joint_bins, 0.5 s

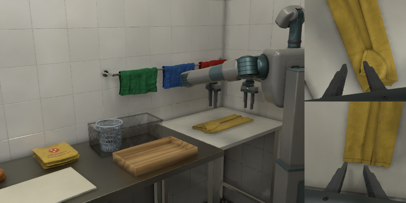R joints 61 9 -54 66 51 -102 -76, 719 -66 103, 0 0 -100, 87 50 0, 46. L joints 72 36 -75 88 75 -92 -21, 670 234 143, 1 0 -100, -94 -34 -1, 46. Torso joints 886. Base. Camera -1431 894 710, 97 -10 -24, -10 -99 -2

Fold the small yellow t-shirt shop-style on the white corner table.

132 100 119 112 123 131 126 91 122 166 130 155 134 133 136 92 127 138 114 109
